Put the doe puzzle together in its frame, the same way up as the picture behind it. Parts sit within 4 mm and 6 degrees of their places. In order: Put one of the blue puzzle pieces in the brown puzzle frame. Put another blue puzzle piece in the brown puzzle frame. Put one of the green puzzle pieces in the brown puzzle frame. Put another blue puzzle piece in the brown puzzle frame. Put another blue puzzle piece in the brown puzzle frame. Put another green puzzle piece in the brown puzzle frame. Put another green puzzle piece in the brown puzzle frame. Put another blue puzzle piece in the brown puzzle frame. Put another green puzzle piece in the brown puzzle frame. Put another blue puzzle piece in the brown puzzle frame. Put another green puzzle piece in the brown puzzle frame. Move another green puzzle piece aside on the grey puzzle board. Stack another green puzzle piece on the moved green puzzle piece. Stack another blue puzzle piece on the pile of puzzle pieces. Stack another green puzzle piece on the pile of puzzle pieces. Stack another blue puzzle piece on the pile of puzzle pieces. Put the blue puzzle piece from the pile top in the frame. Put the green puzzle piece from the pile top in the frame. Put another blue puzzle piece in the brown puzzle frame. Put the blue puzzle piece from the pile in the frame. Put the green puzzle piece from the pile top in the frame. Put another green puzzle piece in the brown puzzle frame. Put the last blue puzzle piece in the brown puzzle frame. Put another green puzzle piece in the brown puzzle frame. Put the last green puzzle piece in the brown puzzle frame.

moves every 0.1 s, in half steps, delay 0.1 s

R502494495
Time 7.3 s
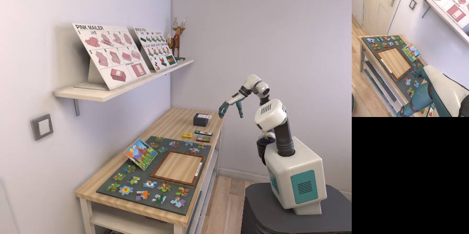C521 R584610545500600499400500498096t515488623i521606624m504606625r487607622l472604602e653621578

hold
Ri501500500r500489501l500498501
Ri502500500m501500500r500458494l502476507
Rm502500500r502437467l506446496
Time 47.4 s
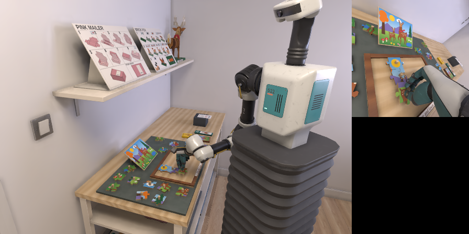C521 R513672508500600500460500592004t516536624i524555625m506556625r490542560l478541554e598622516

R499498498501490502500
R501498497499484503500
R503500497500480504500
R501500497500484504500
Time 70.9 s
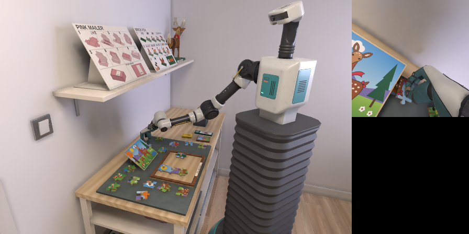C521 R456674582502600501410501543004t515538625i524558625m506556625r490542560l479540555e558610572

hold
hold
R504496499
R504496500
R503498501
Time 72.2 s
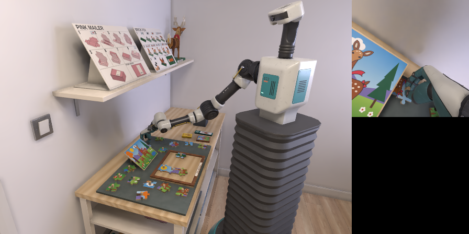C521 R456676582502600501409501543004t515538625i524558625m506556625r490542560l479540555e557610571

hold
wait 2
R502496499
R503494501
R506494511
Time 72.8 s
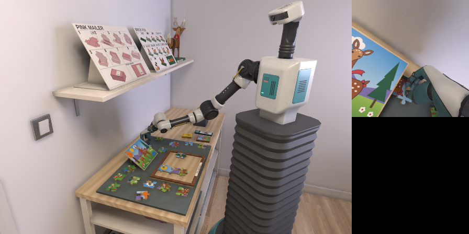C521 R456677582502600501410501543004t515538625i524558625m506556625r490542560l479540555e557609570

R510494522
R515494535
R517494541
R515494541
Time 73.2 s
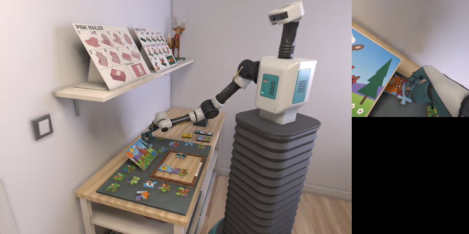C521 R458676587502600501410501543004t515538625i524558625m506556625r490542560l479540555e558609574

R515496539
R514496531
R510496522
R506496511
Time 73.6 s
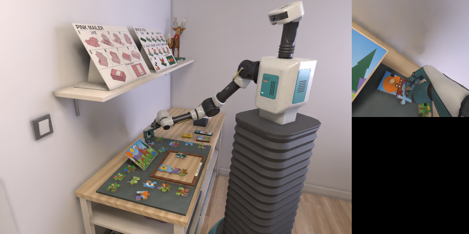C521 R460676594501600501410501543004t515538625i524558625m506556625r490542560l479540555e561608580

R503492503
R503472497
R507452491500498500500
R527444469500484500500
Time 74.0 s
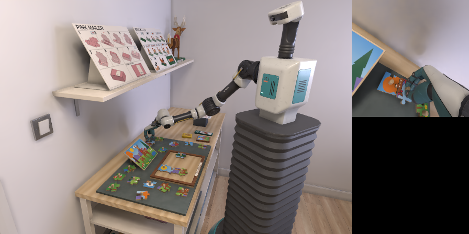C521 R461673595501600501409501543004t515538625i524558625m506556625r490542560l479540555e562608582

R548450446500468500500
R566468424500450500500
R573484415500438500500t501505499m500498499
R576496412499430498500t501505498m500497499
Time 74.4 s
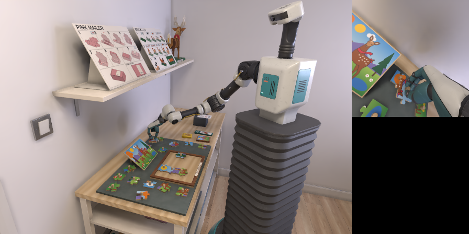C521 R470666584501600502402501520004t515538625i524558625m506556625r490542560l479540555e571606594

R578498411499428498500t501506498r500500499l500500499
R576498412500428500500
R576498412498430501500
R574498412497430499500
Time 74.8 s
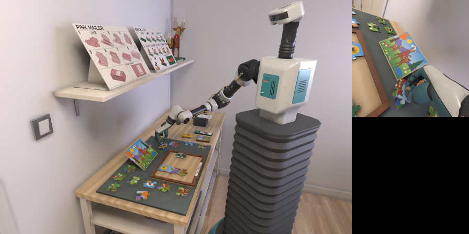C521 R485666567500600503404501472004t516538624i524558625m506556625r490542560l478540554e581603603

R573498411499430498500
R573498411500430500500
R574500412498430501500
R570502418497438499500
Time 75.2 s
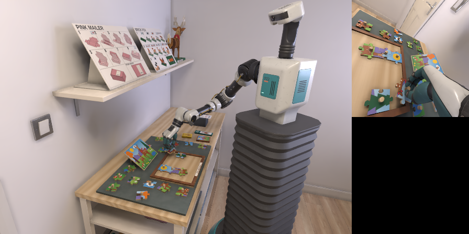C521 R499666550499600502427501432004t516538624i524558625m506556625r490542559l478540554e585603605

R559508429499452498500
R539520449499472498500
R518530474
R505528492t501504499m500498499
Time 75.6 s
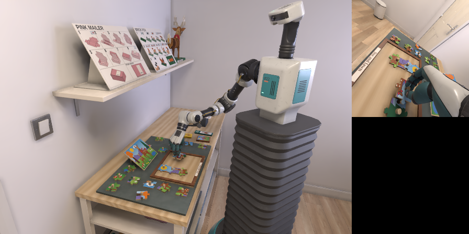C521 R509668539499600502449501414004t516538624i524558625m506556625r490542559l478540554e589609599

R499516498
Rr500500501l501500501
Rt500504499
hold
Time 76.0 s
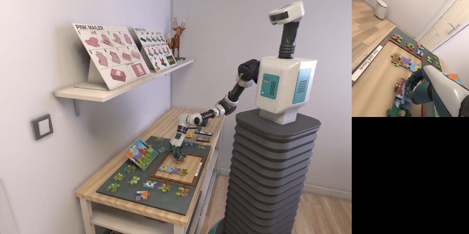C521 R510672538499600501449501414004t516538625i524558625m506556625r490542560l479540554e590611596

hold
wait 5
R499498496
R499500496
hold
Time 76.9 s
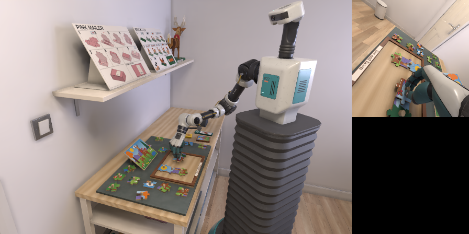C521 R509672538499600501449501414004t516538625i524558625m506556625r490542560l479540555e590611596

hold
hold
R500496500501498502500
R500496500501494502500
R502498499501490502500
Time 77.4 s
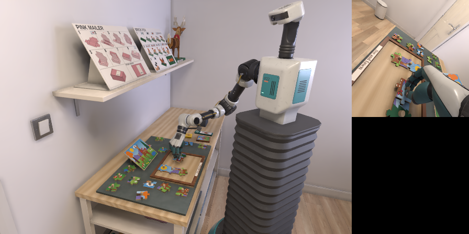C521 R509672538499600502449501414004t516538625i524558625m506556625r490542560l479540555e590612595

R502502499500492500500
R500504500
R499504498500498500500
hold
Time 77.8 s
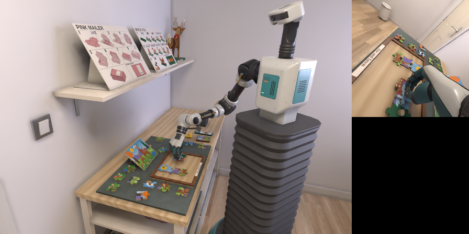C521 R509673539498600502453501412004t516538625i524558625m506556625r490542560l479540555e589611596

R500500496
hold
R504498499
R503498501
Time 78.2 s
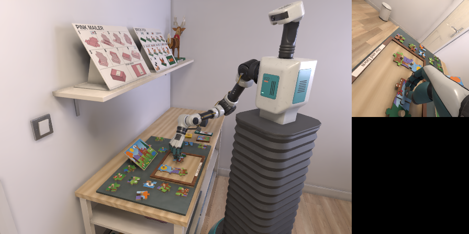C521 R509673538498600501454500411004t516538625i524558625m506556625r490542560l479540555e590612595

hold
R497498499
R497498497
R498498494
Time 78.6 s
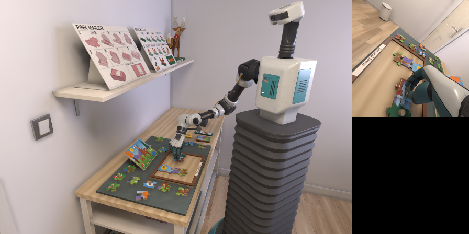C521 R509673539498600501454500411004t516538625i524558625m506556625r490542560l479540555e590611596

R502498495
R503498497
R504502499t499504498i500498499
R502504499
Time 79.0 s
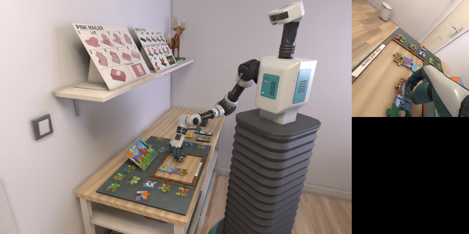C521 R509673538498600501454500411004t516538625i524558625m506556625r490542560l479540555e590612595

R500504500
R499502498
R499500498
hold
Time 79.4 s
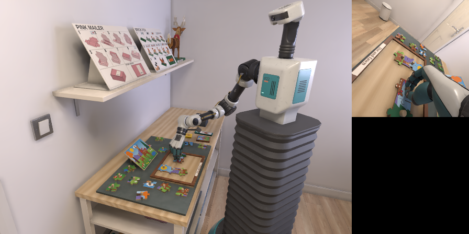C521 R509675538498600501454500411004t515537624i524558625m506556625r490542560l479540555e590612595

hold
Rt500502500i500499500m500499500
Rt500499500i500499500m500499500
Rt500498500i500502500m500502500
Rt500496500i500505500m500505500
Rt500494500i500508500m500510500r500500501l500500501
Rt500494500m500508500r500499503l500500502
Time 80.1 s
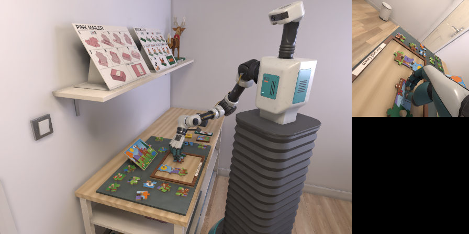C521 R509675539498600501454500411011t515534624i524561625m506559625r490542560l479540555e590612595

Ri500502500r500498503
Rm500501500r500499503l500500502
R500486500l500500502
R499462503r500500502
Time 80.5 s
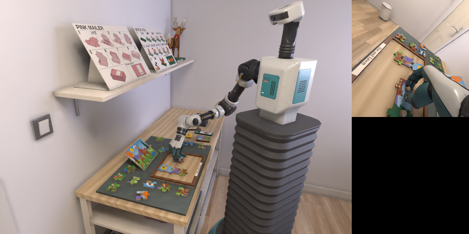C521 R509675538498600501454500411020t515529624i524565625m506565625r490540564l479540557e590612595

R488454526500506500500
R472468562500518500500l500499501
R457486591500528500500
R451494604500534500500
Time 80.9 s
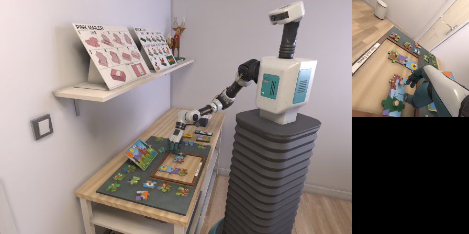C521 R506668547498600502447500415020t515529624i524564625m506565625r490540565l478540559e587604603

R451496604499536498500i499500501
R451498604499538498500
R451498604500538500500
R449498604500538500500
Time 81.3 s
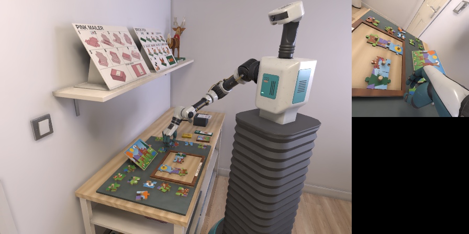C521 R496668568500600501428500431021t515529624i523565626m506565625r490540566l478539559e581589614

R451496604500538500500
R450496606500538500500
R454498605500536500500
R451498604500536500500
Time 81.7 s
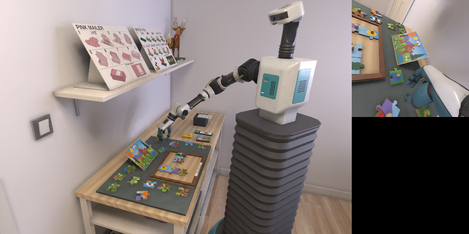C521 R486668589500600500413500452020t515529624i523564626m506565625r490540566l478539559e576582617

R454498599500534500500
R457498591501530502500
R470506569501520502500
R484518538503510501500
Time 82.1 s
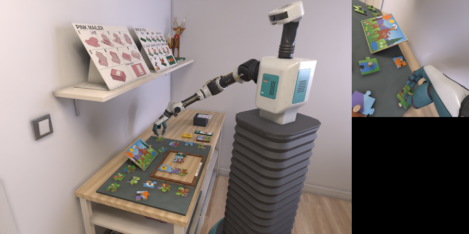C521 R477668609500600499404500472020t515529624i523564626m506565625r490540566l478539559e572583615

R494522513
hold
hold
R503496497500500500500
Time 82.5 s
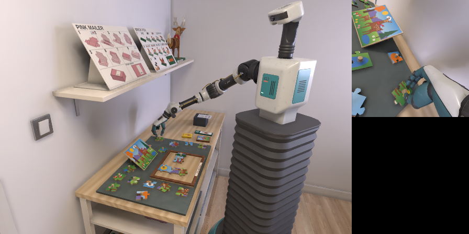C521 R475672612500600500403500474020t515529624i523564626m506565625r490540566l478539559e571588611

hold
hold
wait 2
R503494497
R505494496
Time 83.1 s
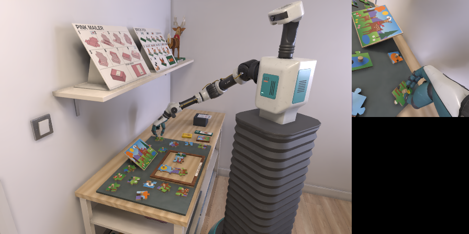C521 R475672612500600500403500474020t515529624i523564626m506565625r490540566l478539559e570588610

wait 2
R500494496
hold
R501496497t500504500i500494500m500495500
R502506499
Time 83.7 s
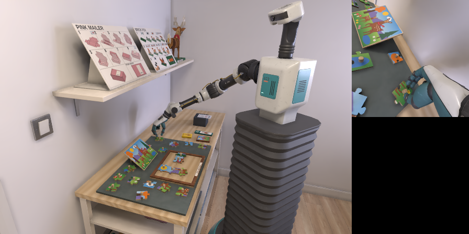C521 R475672612500600500403500474020t515529624i523564626m506565625r490540566l478539559e571588611

R504516499t500504500i500494499m500495500
R503520497t500504500i500493499m500495500
R502514495m500495500
R501508497t500504500m500495500
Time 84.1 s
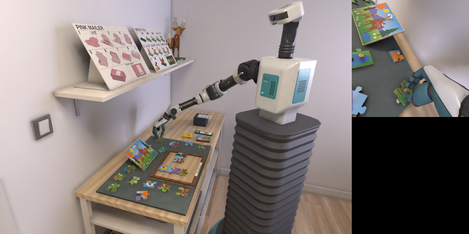C521 R476675612500600500403500474008t515534624i523556625m506558625r490540566l478539559e570590609

R501502497t500499500i500501500m500499500
Rt500504499i500499500m500499499
Rt500506498i500499499r500500497l501500497
Ri500497499m500498499
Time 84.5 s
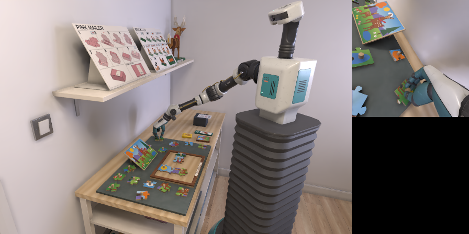C521 R475676612500600500403500474006t515534624i524555625m506556625r490540566l478539559e570592607

Rt500504499
Rr500501498l500501498
R503492497i499499500
R503474497
R506456498
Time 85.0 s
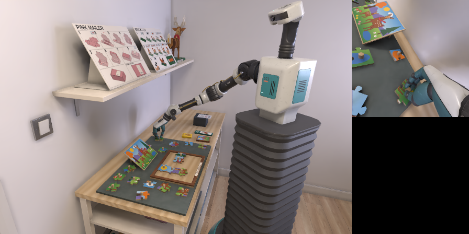C521 R476676612500600500403500474004t515536624i524554625m506556625r491541562l479540555e570592608

R514444493502504499500
R529448485502510499500i500498499m500497499r499501499
R533462479500516500500t500504499
R530478478498520501500t500505499l500500499
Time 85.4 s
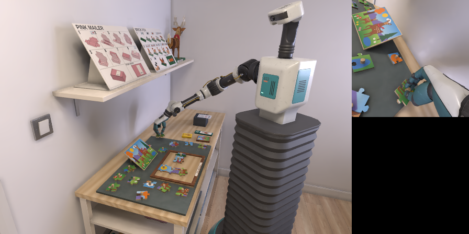C521 R478668611500600501403500477005t515536624i523554625m506556625r490541561l479540555e573582616

R528490477498522501500r500500499
R530494476500524500500i499498500
R533496475500528500500r500500499
R536494471500532500500
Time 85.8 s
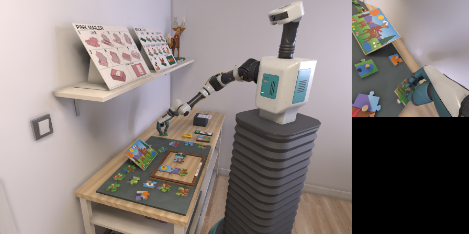C521 R483666607500600501400500491004t515536624i524554625m506556625r490541560l478540554e577576620

R545492466500540500500
R555492460498550501500
R570490454498564501500
R584490456498574501500
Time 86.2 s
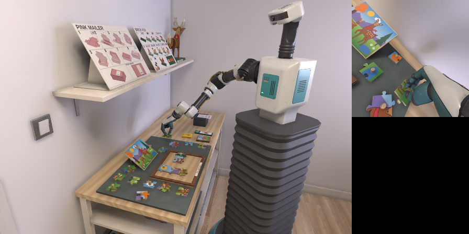C521 R492665601500600501401500517004t515536624i523554626m506556625r490541560l478540554e580573622

R588490467500572500500
R583494482500562500500
R562496494499538498500
R542500499
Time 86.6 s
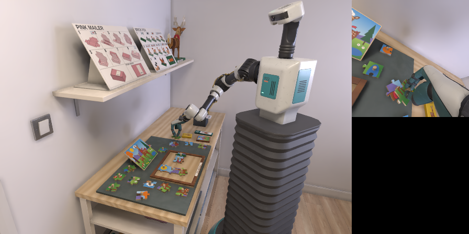C521 R508664595499600500420499559004t515536624i523554626m506556625r490541560l478540554e588579622

R522500500
hold
hold
hold
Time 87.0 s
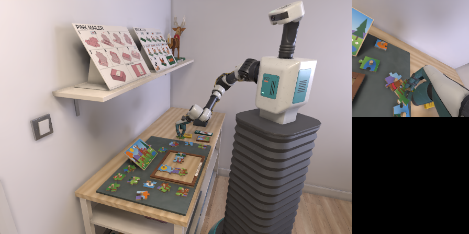C521 R514664595500600500424500565004t515536624i523554626m506556625r490541560l478540554e589576623

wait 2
R497498499
hold
R497498499
hold
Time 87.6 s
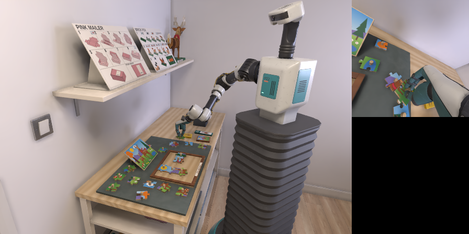C521 R514664595500600500424500565004t515536624i523554626m506556625r490541560l478540554e588576623

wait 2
B502502499
B506507497
B513514495
B520522492
